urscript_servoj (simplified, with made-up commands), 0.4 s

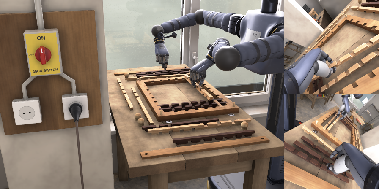R joints 97 77 -108 93 129 -72 -85, 447 -377 51, 1 0 -100, -1 100 0, 11, tips 15 29 124, 15 65 125, 7 43 74, -10 40 66, -21 39 60. L joints 85 16 -97 131 47 -103 108, 383 -2 59, 1 5 -100, -100 6 -1, 2, tips 16 -36 124, 16 -59 125, 7 -45 63, -10 -43 56, -22 -42 51. Torso joints 602. Base. Camera 932 1355 587, -18 -91 -37, -98 20 -2
right: servoj([1.6929, 1.3433, -1.8882, 1.6178, 2.2503, -1.2516, -1.4893])
right: rq_move(227)
right: set_thumb([0.015, 0.029, 0.124])
right: set_index([0.015, 0.065, 0.125])
right: set_middle([0.007, 0.043, 0.074])
right: set_ring([-0.010, 0.040, 0.066])
right: set_little([-0.021, 0.039, 0.060])
left: servoj([1.4872, 0.2842, -1.6867, 2.2867, 0.8196, -1.7926, 1.8816])
left: rq_move(251)
left: set_thumb([0.016, -0.036, 0.124])
left: set_index([0.016, -0.059, 0.125])
left: set_middle([0.007, -0.045, 0.063])
left: set_ring([-0.010, -0.043, 0.056])
left: set_little([-0.022, -0.042, 0.051])
set_torso([0.602])
set_base([0.000, 0.000, 0.0000])

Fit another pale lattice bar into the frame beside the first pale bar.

right: servoj([1.6848, 1.3405, -1.8932, 1.6173, 2.2464, -1.2403, -1.4937])
right: rq_move(226)
left: servoj([1.5057, 0.2800, -1.7137, 2.2812, 0.8273, -1.7670, 1.8995])
left: rq_move(255)
left: set_thumb([0.017, -0.048, 0.120])
left: set_index([0.018, -0.047, 0.121])
left: set_ring([-0.011, -0.042, 0.056])
left: set_little([-0.022, -0.042, 0.050])
set_torso([0.600])
